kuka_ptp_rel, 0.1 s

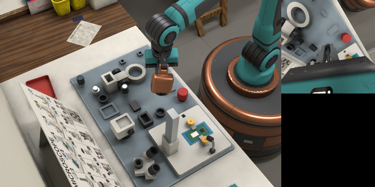R joints -4 2 103 2 75 -57, 669 48 132, 0 3 -100, -87 49 1, 15. Camera 1164 743 1183, -30 -51 -80, -85 53 -2

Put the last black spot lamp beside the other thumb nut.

PTP_REL {A1 -1.30, A2 -0.12, A3 0.07, A4 0.12, A5 -0.06, A6 -2.30}
GRIP(0.0)
